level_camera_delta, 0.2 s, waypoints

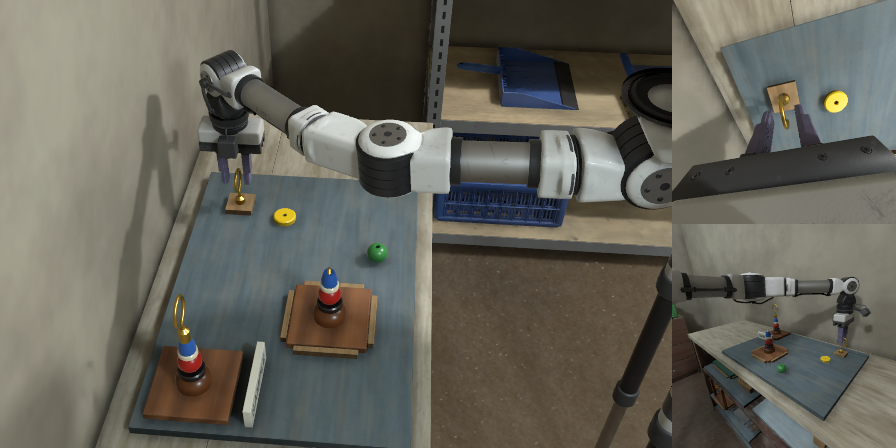R -193 949 1147, 0 100 1, 100 0 -10, 30. Base. Camera 1045, -1 68 73, 100 1 0

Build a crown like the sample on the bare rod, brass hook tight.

R500524500500500500500 B500500500
